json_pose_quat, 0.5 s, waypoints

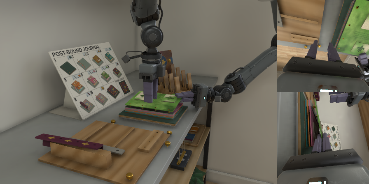R 341 17 888, 77 64 1, -6 5 100, 7. L 385 227 948, 0 0 -100, 0 -100 0, 36. Base. Camera 87 997 1220, 39 -87 -29, -91 -41 -1
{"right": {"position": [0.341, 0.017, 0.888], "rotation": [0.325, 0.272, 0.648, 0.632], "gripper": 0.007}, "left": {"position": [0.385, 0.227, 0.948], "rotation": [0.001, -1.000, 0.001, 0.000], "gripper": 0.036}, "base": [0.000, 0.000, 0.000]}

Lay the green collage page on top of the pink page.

{"right": {"position": [0.340, 0.017, 0.883], "rotation": [0.327, 0.270, 0.646, 0.634], "gripper": 0.000}, "left": {"position": [0.427, 0.162, 0.883]}}
